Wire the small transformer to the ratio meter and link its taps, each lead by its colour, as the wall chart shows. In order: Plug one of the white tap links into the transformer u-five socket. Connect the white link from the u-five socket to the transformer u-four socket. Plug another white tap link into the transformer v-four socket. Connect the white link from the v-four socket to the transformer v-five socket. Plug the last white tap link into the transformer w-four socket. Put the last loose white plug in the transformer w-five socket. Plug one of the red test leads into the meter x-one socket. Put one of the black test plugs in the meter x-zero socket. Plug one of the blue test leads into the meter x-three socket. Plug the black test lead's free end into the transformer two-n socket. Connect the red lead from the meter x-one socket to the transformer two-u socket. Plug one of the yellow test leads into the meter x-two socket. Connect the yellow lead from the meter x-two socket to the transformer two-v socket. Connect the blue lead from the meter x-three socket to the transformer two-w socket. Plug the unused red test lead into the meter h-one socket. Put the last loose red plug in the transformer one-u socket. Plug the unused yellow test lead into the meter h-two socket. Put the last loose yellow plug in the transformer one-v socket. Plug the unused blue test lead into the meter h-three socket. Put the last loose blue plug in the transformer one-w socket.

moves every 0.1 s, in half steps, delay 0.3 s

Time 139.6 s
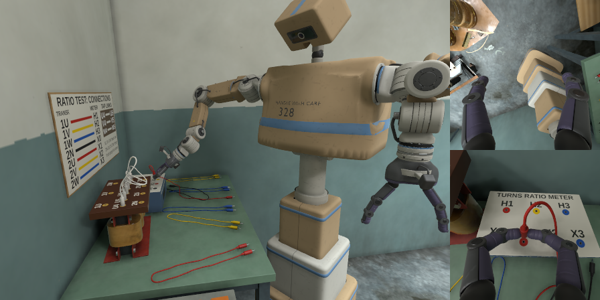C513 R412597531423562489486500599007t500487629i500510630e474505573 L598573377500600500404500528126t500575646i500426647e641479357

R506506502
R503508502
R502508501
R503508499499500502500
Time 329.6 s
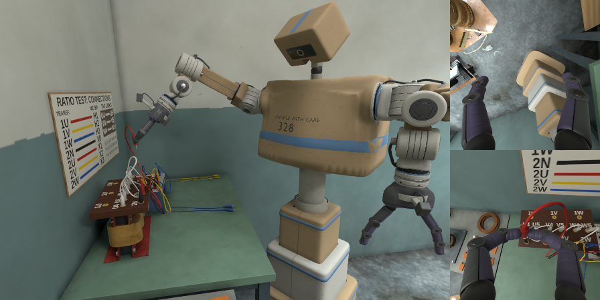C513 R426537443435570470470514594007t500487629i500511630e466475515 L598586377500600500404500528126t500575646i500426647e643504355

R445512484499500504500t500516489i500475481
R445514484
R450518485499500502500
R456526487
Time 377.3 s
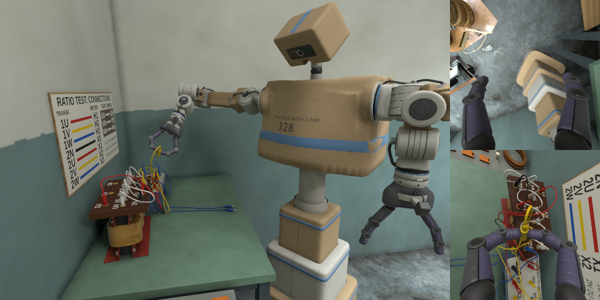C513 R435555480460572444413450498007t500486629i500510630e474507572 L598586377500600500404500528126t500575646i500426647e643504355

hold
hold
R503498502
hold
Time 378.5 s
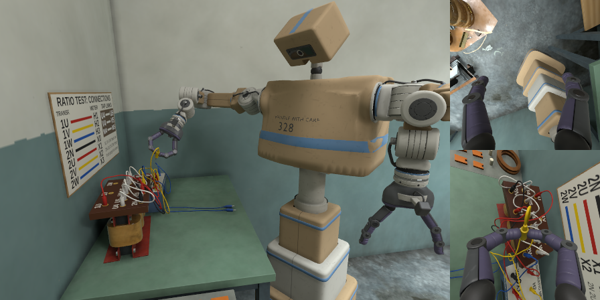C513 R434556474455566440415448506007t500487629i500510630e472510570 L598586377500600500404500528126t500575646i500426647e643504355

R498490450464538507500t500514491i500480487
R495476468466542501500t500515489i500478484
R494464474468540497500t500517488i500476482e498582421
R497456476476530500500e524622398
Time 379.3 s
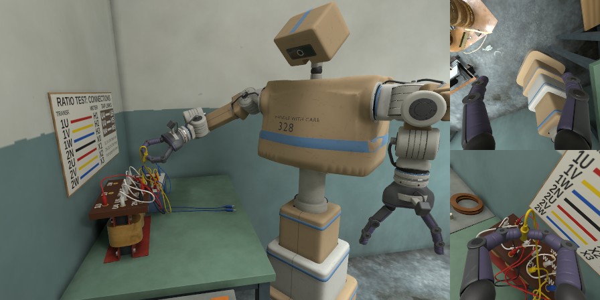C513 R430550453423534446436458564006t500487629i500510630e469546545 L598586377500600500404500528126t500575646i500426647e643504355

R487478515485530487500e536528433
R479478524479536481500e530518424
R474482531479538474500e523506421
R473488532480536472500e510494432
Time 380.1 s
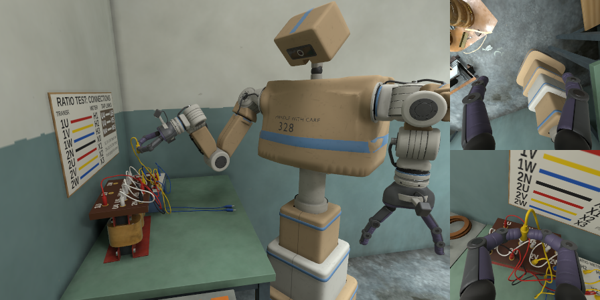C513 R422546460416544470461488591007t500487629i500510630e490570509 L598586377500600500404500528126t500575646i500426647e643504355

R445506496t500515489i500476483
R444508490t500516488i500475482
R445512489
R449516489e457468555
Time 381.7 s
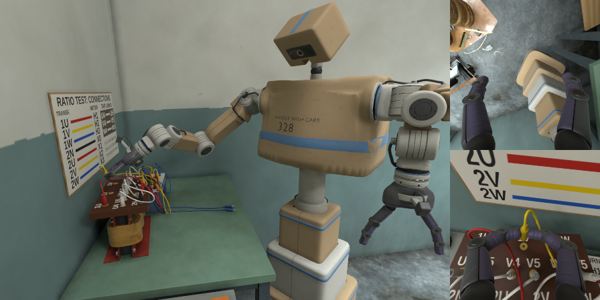C513 R393571459419555479474500597007t500487630i500510630e473557528 L598586377500600500404500528126t500575646i500426647e643504355

hold
hold
hold
R503498502499500502500
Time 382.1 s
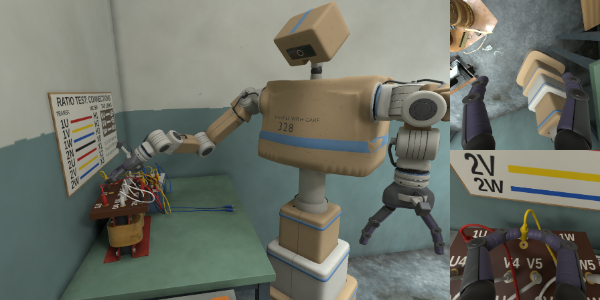C513 R392575459419555479474500597007t500487630i500510631e474558528 L598586377500600500404500528126t500575646i500426647e643504355

R505500503500500507500
R505502503499500512500
R508502503500500514500
R508504503501500513500
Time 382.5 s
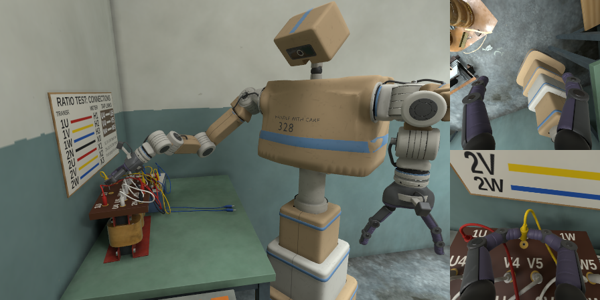C513 R393575459419554479474500597007t500487630i500510631e474558528 L598586377500600500404500528126t500575646i500426647e643504355

R508504503501500513500
R507504505499500512500
R505506503500500507500
R503508502
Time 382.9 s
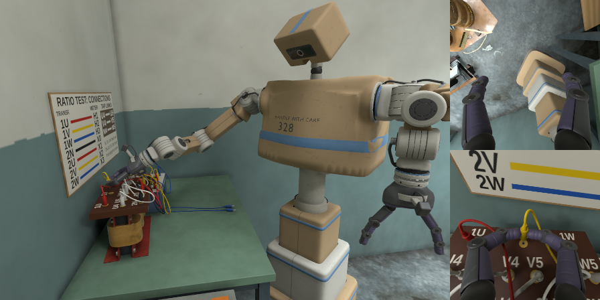C513 R394576459414546479475497597007t500487630i500510631e472555533 L598586377500600500404500528126t500575646i500426647e643504355

R502510501t500511494i500483490
R501510503t500513492i500481488
R501510503t500514490i500478485
R501510503t500516489i500476483
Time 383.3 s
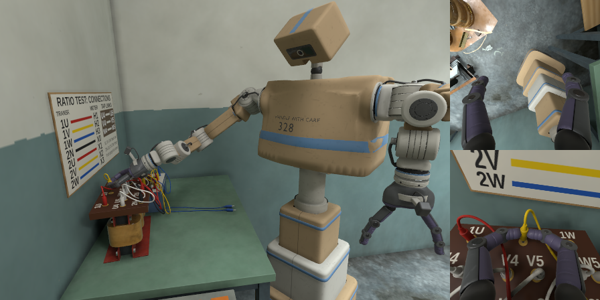C513 R394578459412543479475496597007t500487630i500510631e471553534 L598586377500600500404500528126t500575646i500426647e643504355

R502512501t500518488i500474481
R502514501i500474480
R502516501
R502516504t500518487i500473480
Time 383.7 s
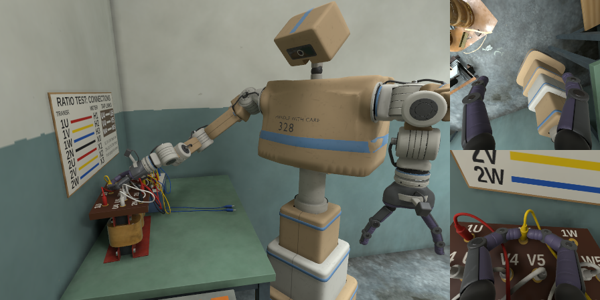C513 R394580459412543479475496597007t500487630i500510631e471554534 L598586377500600500404500528126t500575646i500426647e643504355

R502520504
R502522504
R499498502500500500500
hold
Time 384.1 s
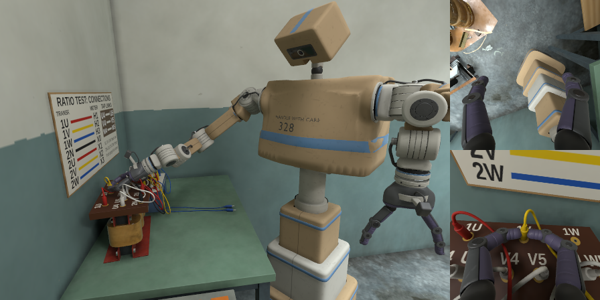C513 R394581459412543479475497597007t500487630i500510631e472555534 L599586377500600501404500528126t500575646i500426647e643504355

hold
hold
hold
R501492503
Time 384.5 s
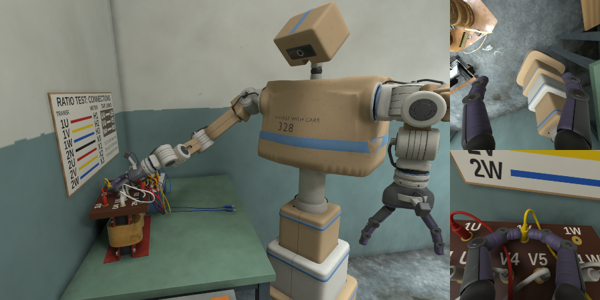C513 R394582459413544479476497597006t500487630i500510631e472555533 L598586377500600501404500528126t500575646i500426647e643504355

hold
R501492503
hold
hold
R502496501
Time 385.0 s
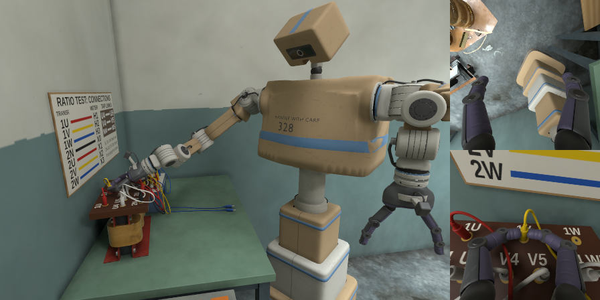C513 R394582459412544479476497597006t500487630i500510631e472555533 L598586377500600500404500528126t500575646i500426647e643504355

R502500501
R502504501
R501508503
R501512503
R501514503
hold
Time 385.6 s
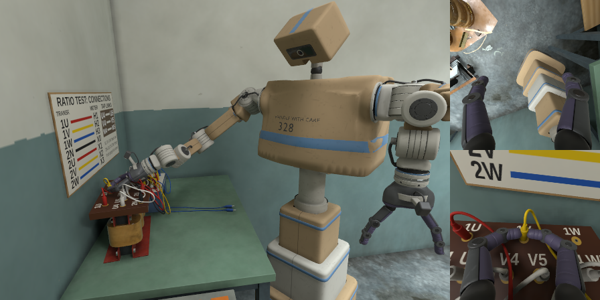C513 R394581459412543479476497597006t500487630i500510631e472555533 L598586377500600500404500528126t500575646i500426647e643504355

R502506504
R502504504
hold
hold
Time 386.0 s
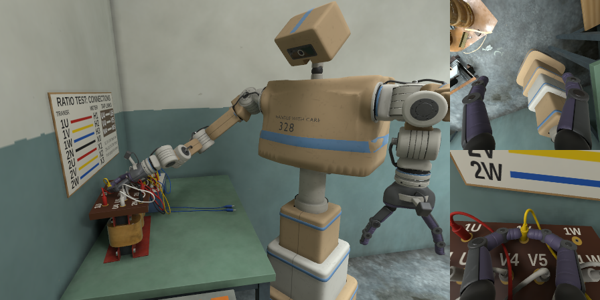C513 R394582459412543479476498597006t500488630i500510631e472555533 L599586377500600501404500528126t500575646i500426647e643504355

R501498503500500500500
hold
hold
hold
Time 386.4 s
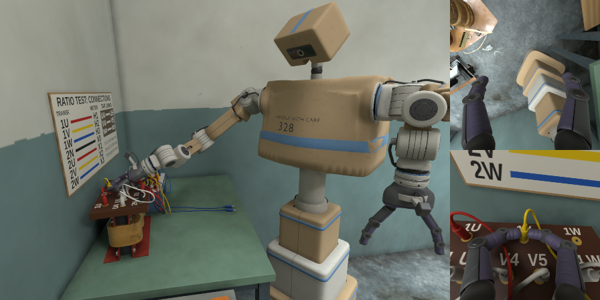C513 R394582459412543479476497597006t500487630i500510631e472555533 L598586377500600501404500528126t500575646i500426647e643504355

R502496501500500500500
hold
hold
hold
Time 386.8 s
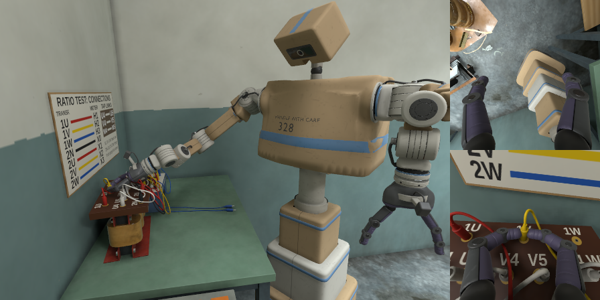C513 R394582459412544479476497597006t500487630i500510631e472555533 L598586377500600500404500528126t500575646i500426647e643504355

Ri500473479
Rt500515489i500476482
Rt500505495i500490492
Rt500495499i500505498
Rt500491501i500510500
Rt500491502i500512501
Rt500493501
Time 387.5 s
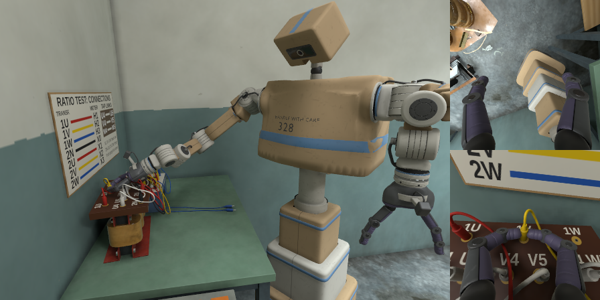C513 R394582459413544480476498597007t500487630i500510630e472555533 L598586377500600500404500528126t500575646i500426647e643504355

R501500503i500504500
Rt500498499i500502500
Rt500500499
hold
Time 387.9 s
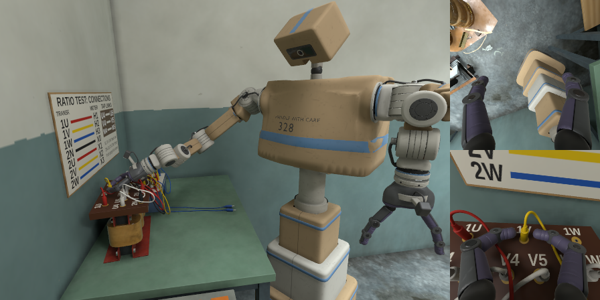C513 R394581459413544479476498597028t500476630i500521630e472555533 L598586377500600500404500528126t500575646i500426647e643504355

R505498503t500501500i500500501
R508496506501500503500t500501500
R514484507501498503500t500502500
R519468508
R520446506i500500499
R521426505
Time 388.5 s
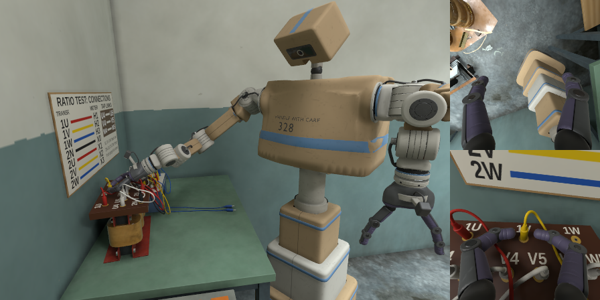C513 R394581459412544479476497597028t500477630i500521631e472555534 L598586377500600501404500528126t500575646i500426647e643504355

R523412506
R527408506502498501500i500499500
R535416505507494505500
R543428505512488511500
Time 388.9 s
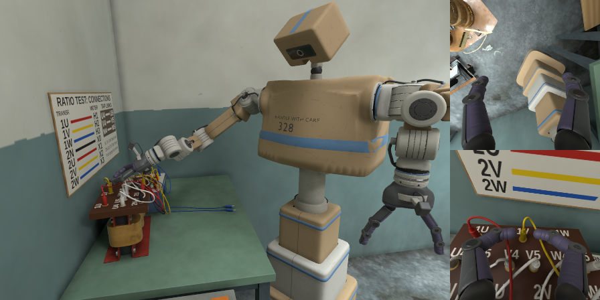C513 R398571460412543478475497597026t500478630i500521630e472554537 L598586377500600500404500528126t500575646i500426647e643504355

R548448504519480515500
R551470503524472519500
R552484502529466522500
R552492499532464524500
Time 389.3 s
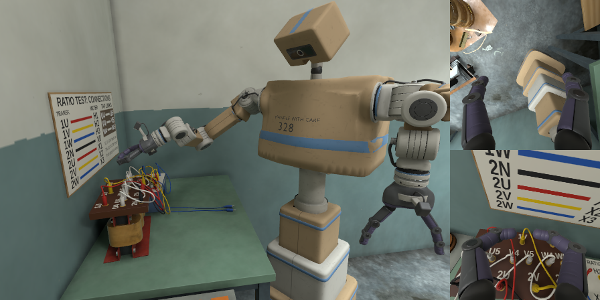C513 R405554461412541476470492595025t500479630i500520630e471552538 L598586377500600501404500528126t500575646i500426647e643504355

R551496496532462524500e488442557
R553500497530462523500e487430554
R553508500531462522500e494438547
R549514502532462520500
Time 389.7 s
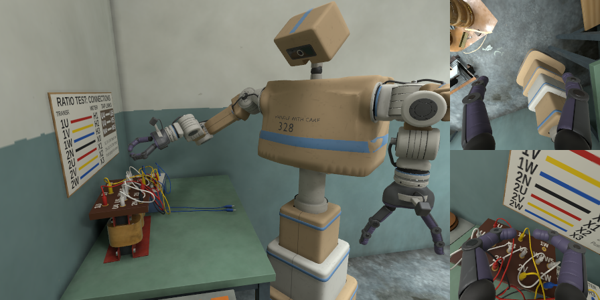C513 R416550461413533464453468582025t500479630i500520630e470547548 L598586377500600501404500528126t500575646i500426647e643504355

R549520502532460520500
R551526503532460517500
R548528504532460517500
R547528506532460517500
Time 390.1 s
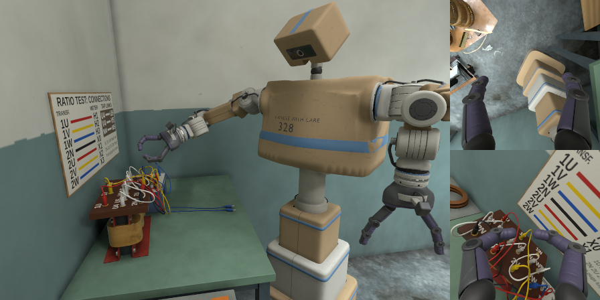C513 R426551460420530448441442557025t500479630i500520630e469533559 L598586377500600501404500528126t500575646i500426647e643504355

R545528502532460517500
R543528498531458519500
R538526490529458522500
R533524484525458524500
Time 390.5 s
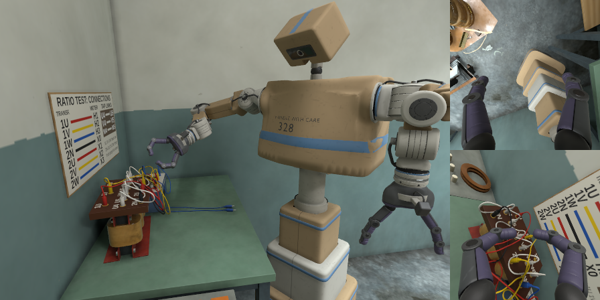C513 R436557461433534434438425523025t500479630i500520630e471525566 L598586377500600500404500528126t500575646i500426647e643504355

R527522478521458526500
R527520475520458528500
R527518475518458530500
R529518476517458529500
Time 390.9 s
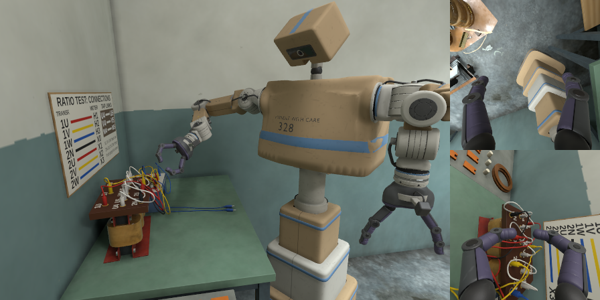C513 R445563458449540424450414489025t500479630i500520630e471521568 L598586377500600500404500528126t500575646i500426647e643504355

R532520481517458529500
R538520487514458529500
R541520489514458529500
R542520492513456531500
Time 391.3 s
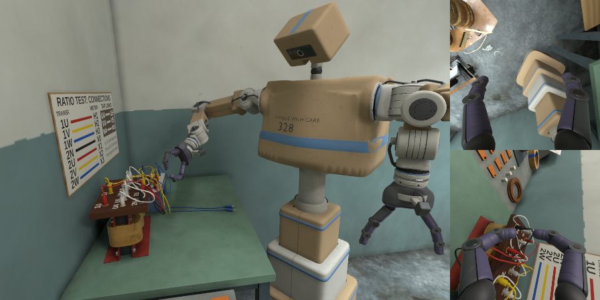C513 R451567452465541416476409465025t500479630i500520630e471524567 L598586377500600500404500528126t500575646i500426647e643504355

R542520495511456530500
R544522499511456530500
R545524502511456530500
R544526506508456530500
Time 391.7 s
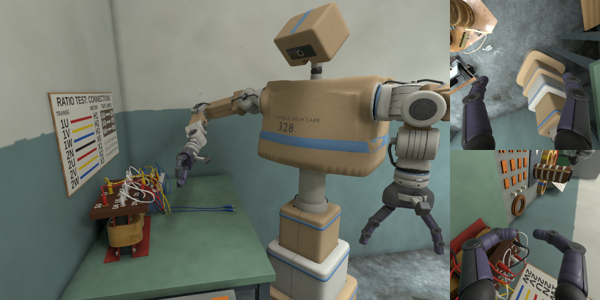C513 R460573449485545412514413453025t500479630i500520630e471526566 L598586377500600500404500528126t500575646i500426647e643504355

R542528509508456530500
R541528514507454529500
R540526516507454529500
R541528518504454529500
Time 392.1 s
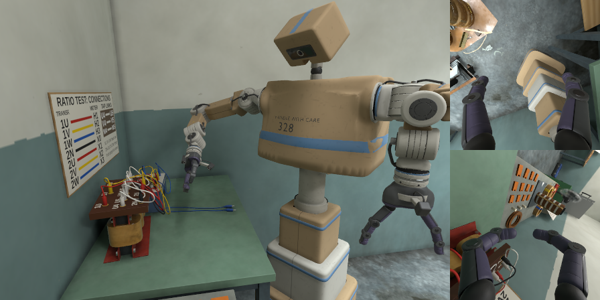C513 R470579450502549413547423457025t500479630i500520630e470527565 L598586377500600500404500528126t500575646i500426647e643504355

R537528523504454527500
R537530528502454528500
R533530530502454528500
R533530533502452528500
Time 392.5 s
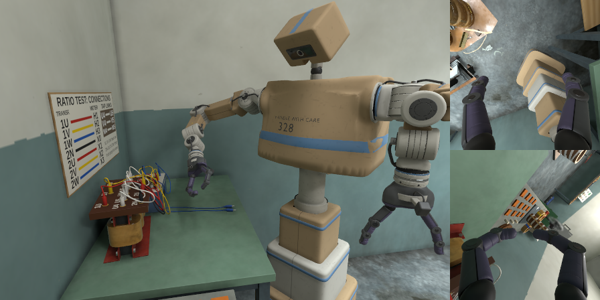C513 R477585453517554418571436472025t500479630i500520630e470528564 L598586377500600500404500528126t500575646i500426647e643504355

R531528536502452526500
R531528540500452524500
R528528544499452523500
R523528547499450523500
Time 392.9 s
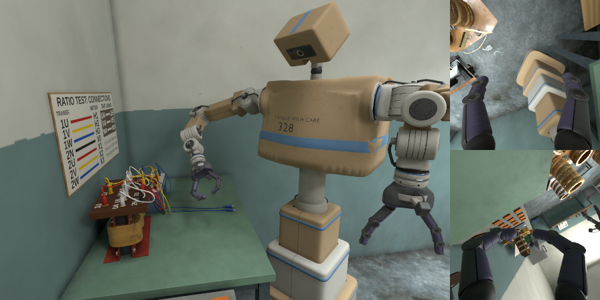C513 R485592459532561427588453499025t500479630i500520630e469529562 L598586377500600500404500528126t500575646i500426647e643504355

R520526548499450523500
R520528552497450522500
R517526553496450519500e494496491
R515524556496450519500
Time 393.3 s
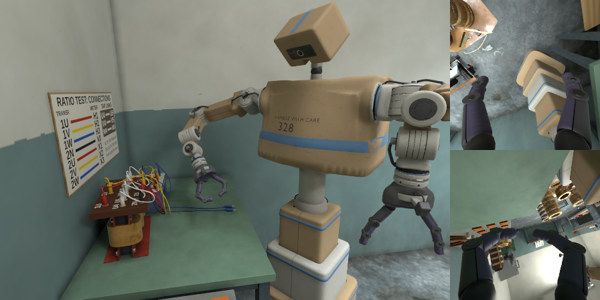C513 R491599470546568442589471536025t500479630i500520630e469530561 L598586377500600500404500528126t500575646i500426647e643504355

R512522557496450519500
R510522560496448517500
R506520562496448517500
R503520563495448514500
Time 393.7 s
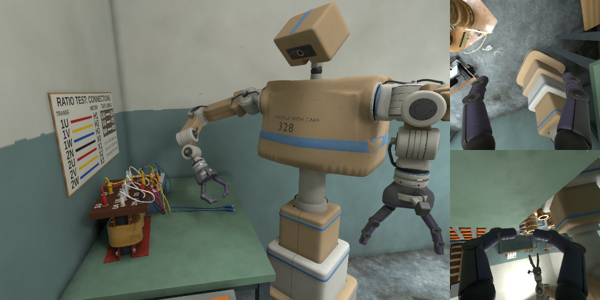C513 R494605480553573456576483563025t500479630i500520630e468529560 L598586377500600500404500528126t500575646i500426647e643504355

R498524567495446514500
R495528567497446512500
R492528568498448511500
R490528568498448511500
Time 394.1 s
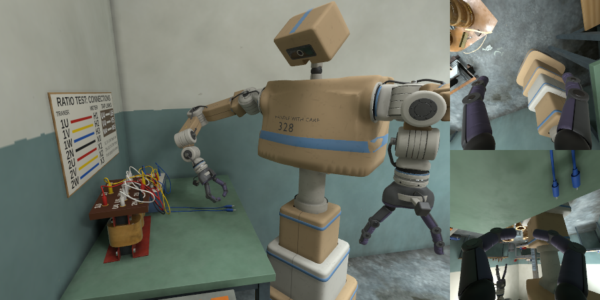C513 R495610494557578474548494587025t500479630i500520630e467529558 L598586377500600500404500528126t500575646i500426647e643504355

R493524560499454509500
R495520550500464507500
R496514534500476507500e494498491
R499506519499484504500e494494491
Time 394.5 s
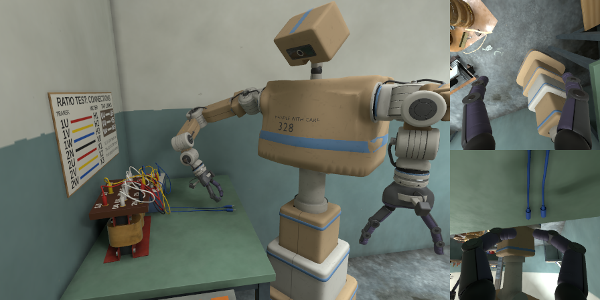C513 R493616509557582494512499599025t500479630i500520630e466530556 L598586377500600500404500528126t500575646i500426647e643504355

R499500509
hold
hold
R504498501
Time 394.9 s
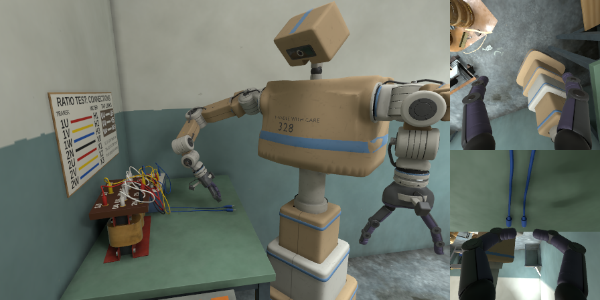C513 R492620517554584505491500600025t500479630i500520630e466530555 L598586377500600500404500528126t500575646i500426647e643504355

R513502502
R525506503500498500500
R541510504
R554514506500498500500
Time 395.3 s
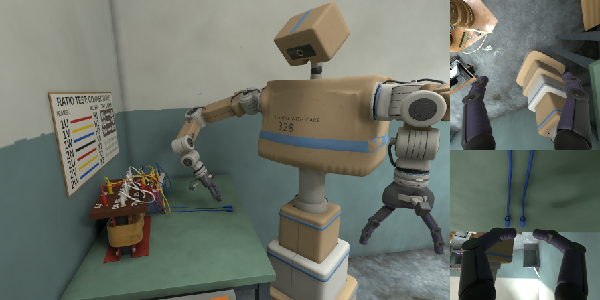C513 R493621517554584505491500600025t500479630i500520630e466530555 L598586377500600500404500528126t500575646i500426647e643504355

R561516506
R561518506500498500500
R557520505
R545520505
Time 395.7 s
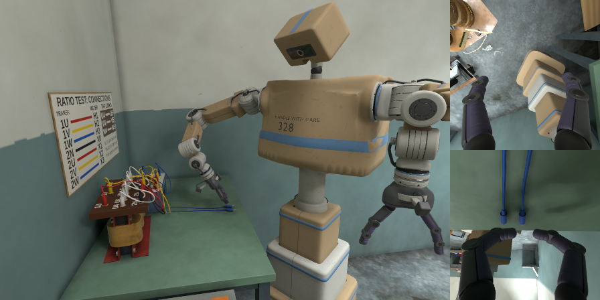C513 R501623518554584506489500599025t500479630i500520630e467532556 L598586377500600500404500528126t500575646i500426647e643504355

R527522504
R506522502
R488516499
R478508497
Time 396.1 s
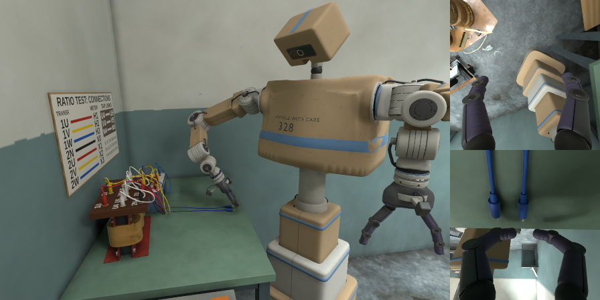C513 R512628519554584507488499599025t500479630i500520630e468536556 L598586377500600500404500528126t500575646i500426647e643504355

R471502497
R471500497
R472498498
R478498497
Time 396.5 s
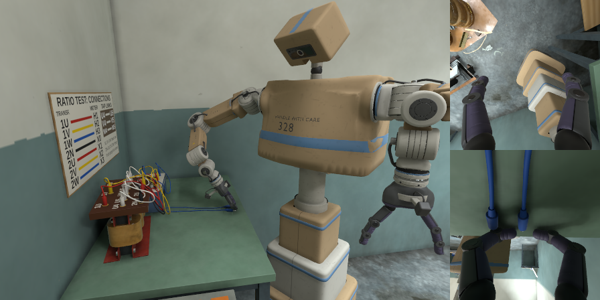C513 R509632518554584507489500599025t500479630i500520630e468538554 L598586377500600500404500528126t500575646i500426647e643504355

R486500500
R493500500500498500500
hold
Rt500500501i500501501
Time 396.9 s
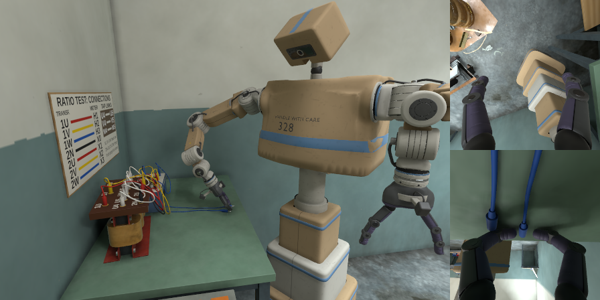C513 R503632518554584507489500599025t500479630i500520630e468537553 L598586377500600500404500528126t500575646i500426647e643504355

hold
hold
R501500498t500505500i500495500
R502500497
hold
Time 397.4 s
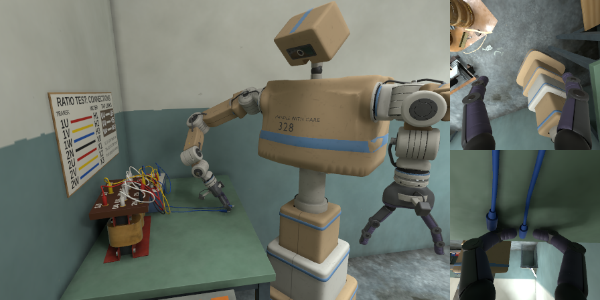C513 R502632518554584507488500599024t500479630i500520630e467537553 L598586377500600500404500528126t500575646i500426647e643504355

Rt500503500i500495500
Ri500496500
Rt500502500i500496500
Rt500503501i500496501
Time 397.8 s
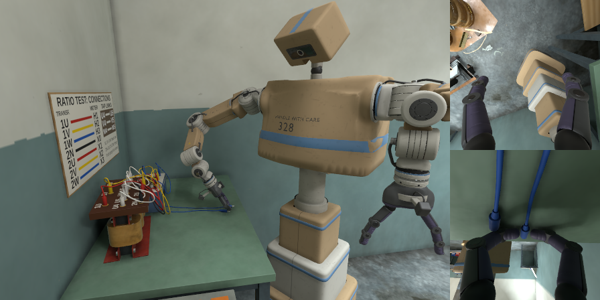C513 R503632517554584507488500599015t500484630i500516630e467538552 L598586377500600500404500528126t500575646i500426647e643504355

R502498501t500499500i500499500
R502492501t500505497i500491495
R502486501t500511492i500481487
R501470503t500512492
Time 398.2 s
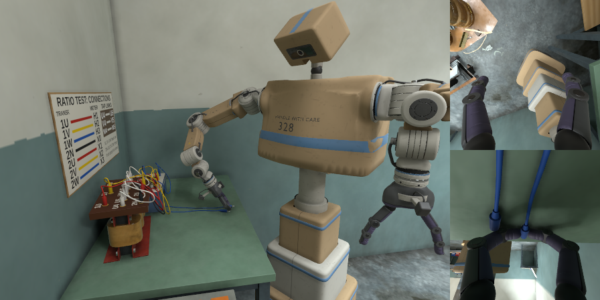C513 R502632517554584507488500599009t500486630i500512631e467538552 L598586377500600500404500528126t500575646i500426647e643504355

R497456505499502502500t500509495i500486492
R487442513495502507500t500508496i500489494
R475432522493504510500i500487493
R457424534490506515500
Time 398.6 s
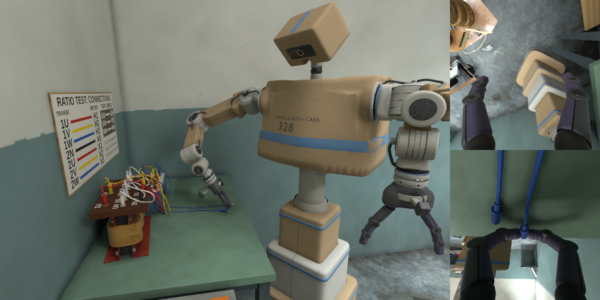C513 R502627517554584507488500599007t500486629i500510629e467536553 L598586377500600500404500528126t500575646i500426647e643504355

R445420545488506518500t500510494i500485491
R437416549487508523500t500512493i500482489
R430416552488508528500t500513492i500480487
R428418555490508532500t500515490i500478484e571418566
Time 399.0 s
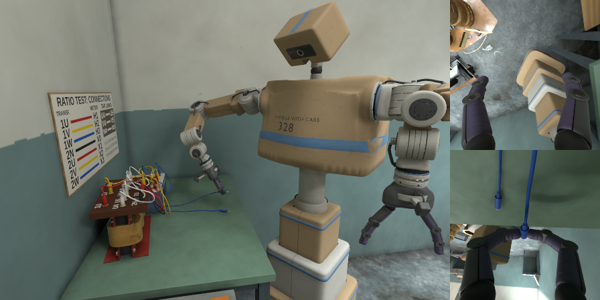C513 R495613523546589500491505599007t500487629i500510630e469523564 L598586377500600500404500528126t500575646i500426647e643504355

R427424554491506535500t500516489i500476482
R426438548492506536500
R421448545493504542500t500515490i500477484
R416462537494504547500t500513491i500480486
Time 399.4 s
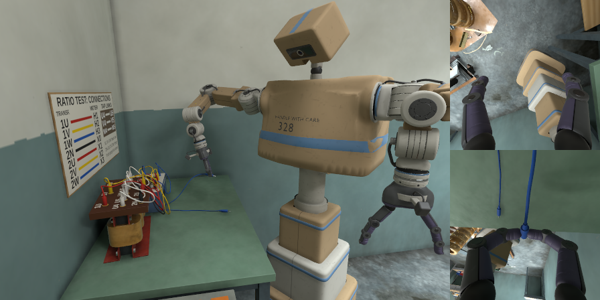C513 R479596533525596490495512599007t500487629i500511630e481503580 L598586377500600501404500528126t500575646i500426647e643504355

R415472532495502550500t500511494i500483490
R410476528498502552500t500512492i500481487
R408476529499502555500t500514491i500479485
R409472527501502554500t500515490i500477483e536512518
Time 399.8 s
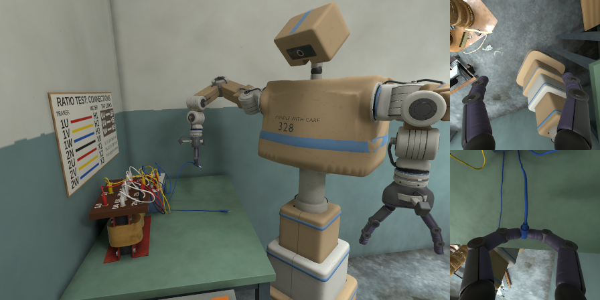C513 R461587542495599485494515599007t500487629i500511630e496493587 L598586377500600500404500528126t500575646i500426647e643504355

R409468527503504556500t500516489i500476482e532520517
R410464525504506554500t500517488i500474481e524522514
R411462527504506554500t500517489e518528512
R414462526505506552500e510532510
